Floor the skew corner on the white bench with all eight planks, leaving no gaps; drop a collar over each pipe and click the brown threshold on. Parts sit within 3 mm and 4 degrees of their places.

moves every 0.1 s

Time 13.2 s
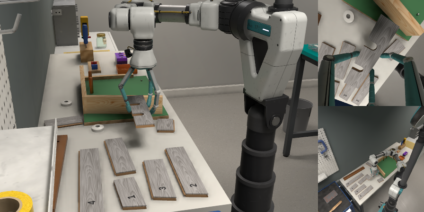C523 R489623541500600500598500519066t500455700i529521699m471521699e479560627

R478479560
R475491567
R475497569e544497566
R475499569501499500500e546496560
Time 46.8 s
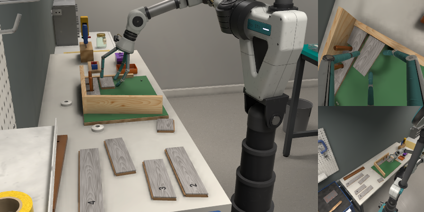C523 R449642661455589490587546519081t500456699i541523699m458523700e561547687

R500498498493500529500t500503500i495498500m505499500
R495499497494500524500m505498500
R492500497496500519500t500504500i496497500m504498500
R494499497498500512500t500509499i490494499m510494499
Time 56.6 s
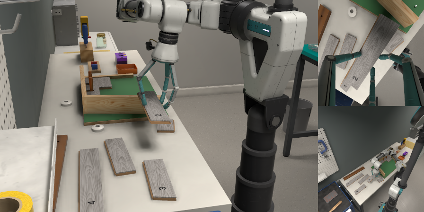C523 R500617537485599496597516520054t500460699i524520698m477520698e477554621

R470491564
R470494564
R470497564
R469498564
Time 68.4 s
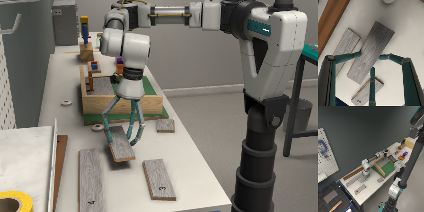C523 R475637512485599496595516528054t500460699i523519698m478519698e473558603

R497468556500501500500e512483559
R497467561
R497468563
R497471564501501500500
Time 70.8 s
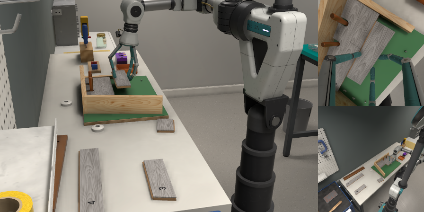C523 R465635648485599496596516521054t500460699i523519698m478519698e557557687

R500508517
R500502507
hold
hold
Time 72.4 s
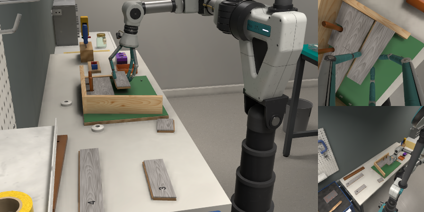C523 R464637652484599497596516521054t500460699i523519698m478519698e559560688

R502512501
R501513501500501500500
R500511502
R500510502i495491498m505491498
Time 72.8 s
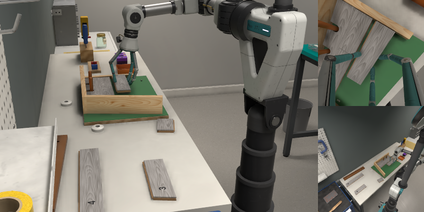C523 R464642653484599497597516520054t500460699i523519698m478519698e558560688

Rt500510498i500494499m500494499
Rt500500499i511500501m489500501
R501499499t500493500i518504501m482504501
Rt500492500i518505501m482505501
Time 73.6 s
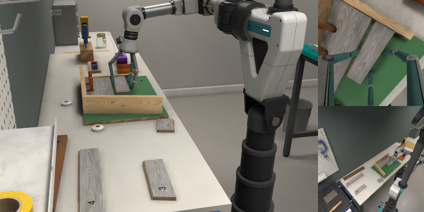C523 R464643654484599497597516520086t500451700i544524700m456524700e558560688

R505498500499500507500i502501500
R508496501497500515500t500502500i499500500m501501500
R511495501495500522500i496498500m503499500
R512495502494500526500t500503500i495498500m505499500
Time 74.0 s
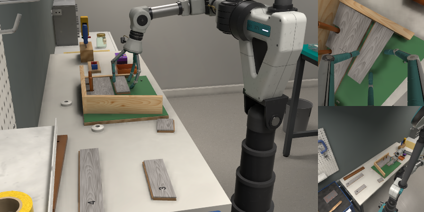C523 R465643654471596494594529519086t500453700i545525699m457524700e569560688

R510496501494500528500i495498500m505498500e575525492
R507497500494500528500t500503500i495498500m504498500e570532487
R502499498494500527500t500501500i499500500m501499500e559539483
R498501497495500525500t500506499i494496499m507496499
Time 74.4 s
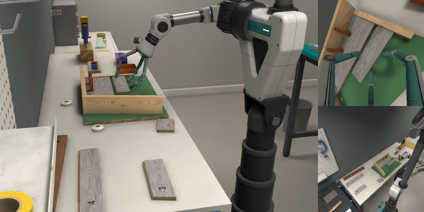C523 R465641654442581488579559517077t500456700i539523699m462522700e593569685

R494501496495500522500t500501500i498499500m502499500e532524486
R493501497496500518500t500504500i495497500m504497500e519509492
R494500499498500511500t500498500i500500501m498501500e509502497
Rm498501500e501499500
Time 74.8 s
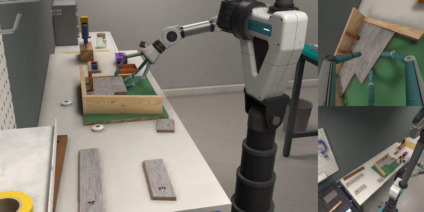C523 R463640653427566485565575513069t500460700i536521699m465521699e602574681

hold
Ri502499500
hold
R499499498m499499501
R506497499e505492500
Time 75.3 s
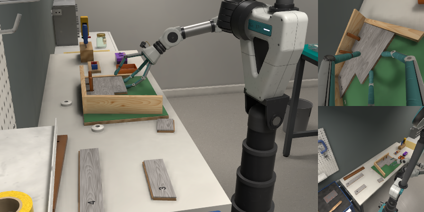C523 R463640654425564485563577513073t500457699i536522699m463522699e603574681

R514493499499499500500i502499500m499499501e509480499
R515482488497498499500e506462503
R512472472495497497500t500499500i501501500
R506467452492496495500i500501500
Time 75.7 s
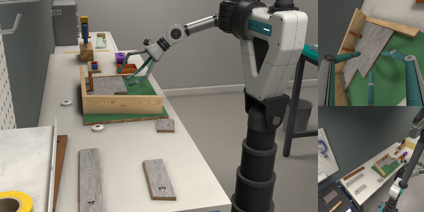C523 R467636651426565481563576512074t500457699i538521699m462521700e605563681

R502466439489495494500t500499500i500501500m499501499
R502467432487494494500t500499500e482493507
R502468430487494494500t500498500i501501500m499501500e475498507
R502470429487493493500e472499509
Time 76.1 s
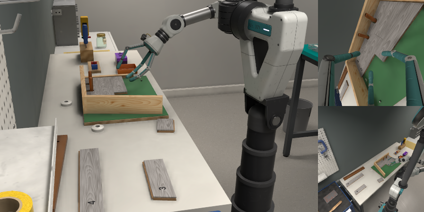C523 R468624629432566468568573506076t500456699i538522699m461522699e599557684

R502471429487493493500i502501500m499501500e467500509
R503474428487493492500e461499509
R504476428487493491500t500499500m499501500e455500508
R506481426488493490500e448503507
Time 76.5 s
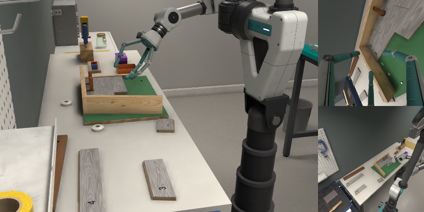C523 R470615604441566453574567501079t500455699i539523699m461523699e585556687

R506485425488493489500t500498500i501501500m499501500
R508490425489493488500
R510494425489493487500t500498500i502501500m498501500
R512497425490492487500
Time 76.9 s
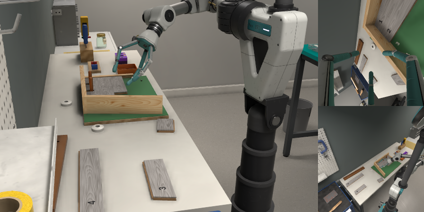C523 R473611577455566440583556499082t500453699i540524699m459524699e563556688

R513499424491492486500t500498500i502501500m498501500
R514499424492493485500
R516500424493493485500t500498500i502501500m498501500
R518502425496494486500
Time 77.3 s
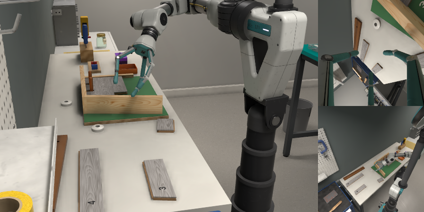C523 R478611551472566430592540501086t500451699i542525699m457525699e535557682

R520505425501495487500e417504457
R522509426507497490500e412501442
R524513426512498492500e410494425
R525519428517500495500e412489410
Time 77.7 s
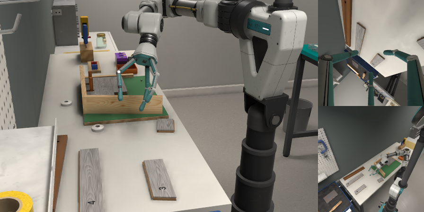C523 R486615526485572432596527508088t500450699i543525699m457525699e504558662

R525521430520501497500t500499500i501500500m499500500
R526524432523502499500
R525525434524502500500
R526527434526502501500e464501367
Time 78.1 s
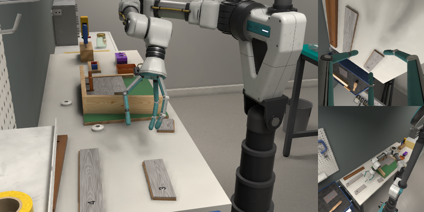C523 R494625504487587453597521512089t500449699i544525699m456525699e478553622

R527528434527502501500
R527528436526502501500
R526527440524502501500
R522523451520502502500
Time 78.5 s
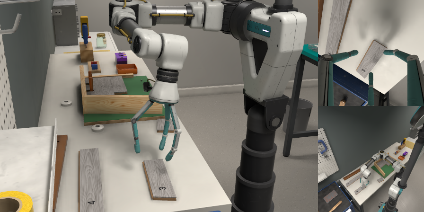C523 R501635484486597483597517516089t500449699i544525699m456525699e474555576

R517517464515501501500
R510510478509501501500
hold
hold
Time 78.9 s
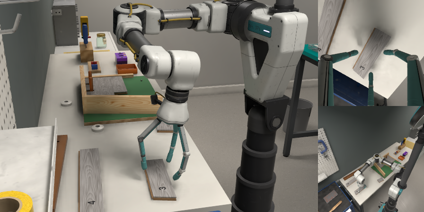C523 R506640475485599497597515517089t500449699i544525699m456525699e479556557

R502499500
hold
hold
hold
hold
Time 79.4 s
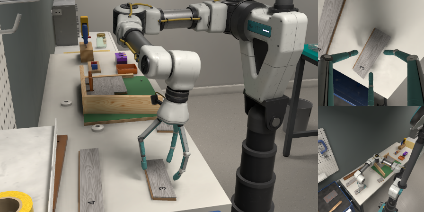C523 R506640475485599497597515517089t500449699i544525699m456525699e479556557

R502500499
hold
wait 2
R502508501
R502516502501499500500
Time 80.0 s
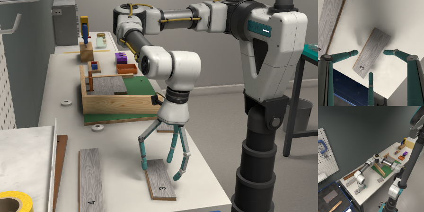C523 R506641475485599497597516517089t500449699i544525699m456525699e479556556

R502521502
R501518501
R501511500
hold
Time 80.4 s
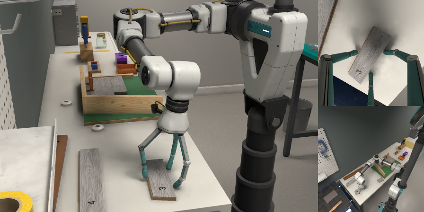C523 R506647476485599498597515518088t500449699i544525699m456525699e480560556

hold
R501502499t500503500i497499500m503499500
Rt500509500i493496500m508496500
Rt500512500i489494500m511494500
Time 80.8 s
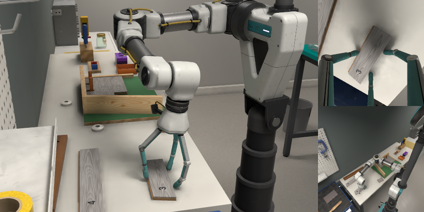C523 R506647475485599497597515518083t500453699i542524699m458524699e480560556

Rt500512500i489495500m511495500
Rt500511500i490495500m510495500
Rt500502500i497498500m503498500
Rt500507499i492494499m508494499
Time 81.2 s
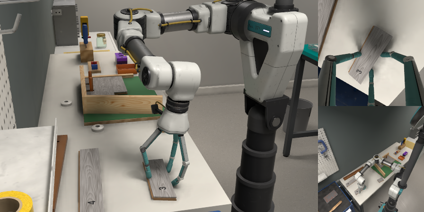C523 R506647475485599497597515518065t500460700i532520699m468520699e480560556

Rt500513497i486490497m514491497
R501501500t500514497m515490496
R501499500m510491497
R501495500
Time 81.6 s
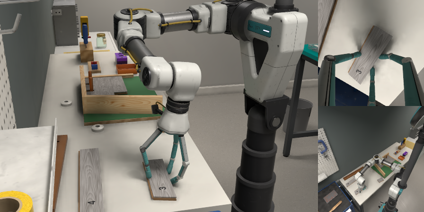C523 R506648475485599497597516518055t500460699i524519698m477519697e480560556

R501490500
R501485499
R501482499
R502481500
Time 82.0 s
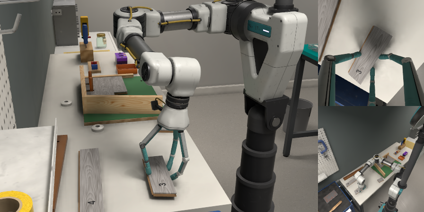C523 R506644475485599498597515518055t500460699i524519698m477519697e479558556

R502485500
hold
R501497499
hold
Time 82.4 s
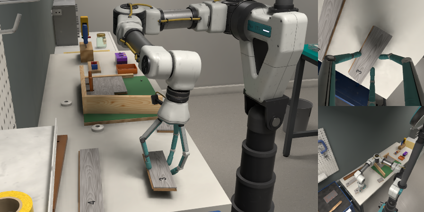C523 R506640476485599498597515518055t500460699i524519698m477519697e479556557

hold
R500494509
R497488520500500501500
R493479536
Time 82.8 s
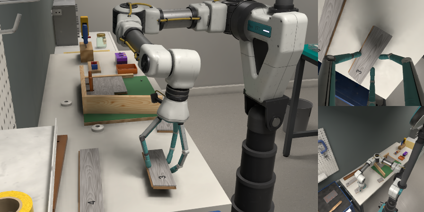C523 R505639478485599498597515518055t500460699i524519698m477519697e478555559

R490474549
R489471558
R488471563
R487472564e493481570
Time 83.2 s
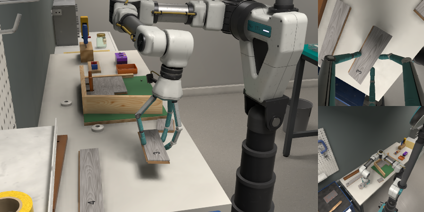C523 R501630496484599497597516518055t500460699i524519698m477519697e474550578

R487475566501499500500
R487478567
R487482568
R486485568
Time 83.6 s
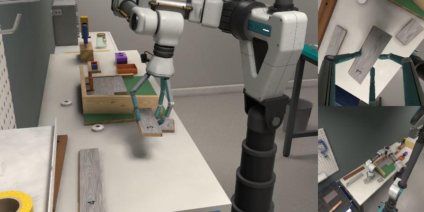C523 R497623517484599497597516519055t500460699i524519698m477519697e474545604

R486488568
R487491568501500501500
R487494569e533505584
R487496569e541507585
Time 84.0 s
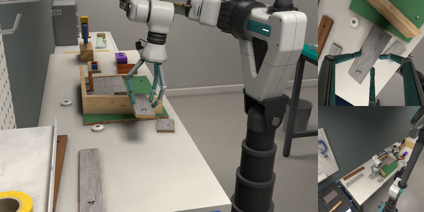C523 R491620544484599497597517519055t500460699i524519698m477519697e482547632

R486497569500499500500e551509584
R486499569
R486498570
R486498570501500501500
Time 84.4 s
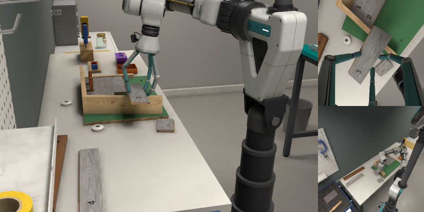C523 R486619568484599496597517520055t500460699i524519698m477519697e501550659

R486498569
R486499569
R486499569
R487503568501499501500
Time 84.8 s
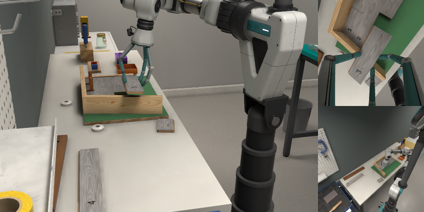C523 R480619593483599496597517520055t500460699i524519698m477519697e525556677

R488509563
R492526541
R497541518
R501543498
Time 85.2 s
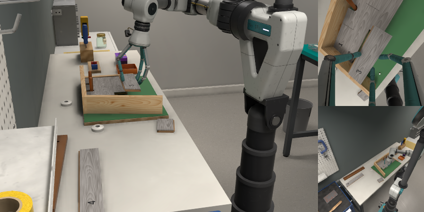C523 R477627610483598496596518521055t500460699i524519698m477519697e541559684

R502534493
R502519494
hold
R502501498
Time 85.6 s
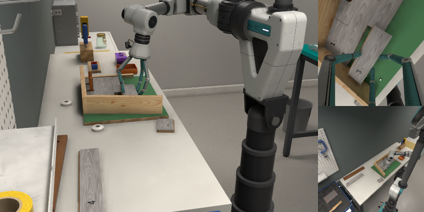C523 R477637608483598497596518521055t500460699i524519698m477519697e539559683

hold
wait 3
R501497499
hold
hold
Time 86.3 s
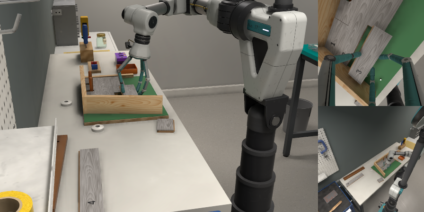C523 R477636608483598497596518521055t500460699i524519698m477519697e539559683

hold
R501503497
R501508494500500499500
R501513494
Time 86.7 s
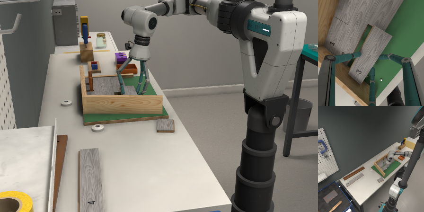C523 R477638607483599497596517521055t500460699i524519698m477519697e538559683

R501514496
R501514498
R502512499
R501508499t500509499i500494499m499495500
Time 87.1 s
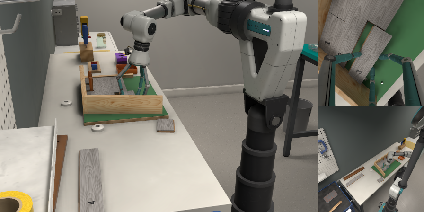C523 R477643606484599497596517521055t500460699i524519698m477519697e536559682

Rt500499500i510500501m489500502
Rt500493500i517504501m483504502
Rt500492500i517505501m483505501
Rt500494501i513505501m486506501
